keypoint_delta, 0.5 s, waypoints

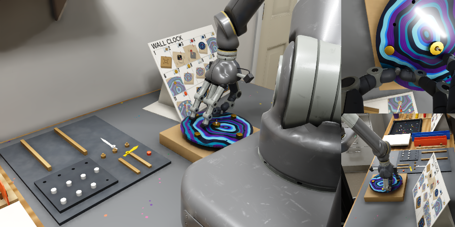R 160 450 926, -4 100 -3, -79 -5 -60, 5, tips 0 -16 158, 30 95 176, 0 12 160, -30 95 176. Base. Camera 529, 0 44 90, 100 1 0

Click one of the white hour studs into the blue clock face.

R507516505484499488492497494t500504498i500499500m500492496r500500500 B500500500
